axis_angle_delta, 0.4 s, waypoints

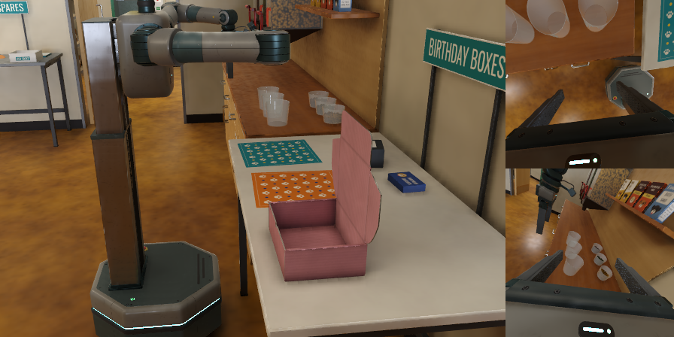R 530 144 1174, 30 90 -31, 92 -19 33, 128. L 378 456 1046, 0 0 -100, 0 -100 0, 128. Base. Camera 242 -1934 1474, 9 93 -36, 99 -11 -1

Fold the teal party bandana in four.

right position: 0.6 -8.9 -13.3; rotation: -0.25 0.76 -0.60 51.7
left position: 0.0 0.0 0.0; rotation: 0.82 -0.57 0.08 0.1
base: 0.0 0.0 0.0
